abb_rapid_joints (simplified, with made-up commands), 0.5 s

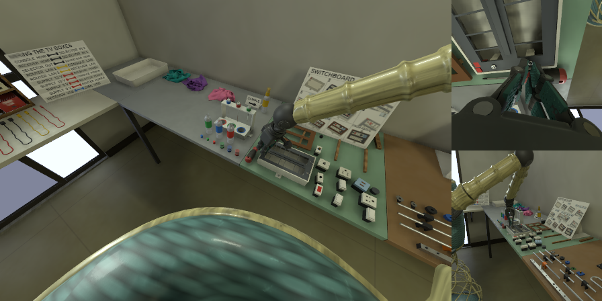R joints 127 24 45 124 -83 -39 37, 611 0 59, 15 19 -97, -77 64 0, 8. Torso joints 579. Base. Camera 122 22 602, 60 20 -77, 31 -95 0
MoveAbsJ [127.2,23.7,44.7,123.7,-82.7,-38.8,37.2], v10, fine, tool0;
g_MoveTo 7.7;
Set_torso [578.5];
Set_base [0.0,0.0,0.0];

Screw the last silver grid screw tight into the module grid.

MoveAbsJ [128.8,21.6,42.8,123.9,-83.1,-37.7,46.8], v20, fine, tool0;
g_MoveTo 17.6;
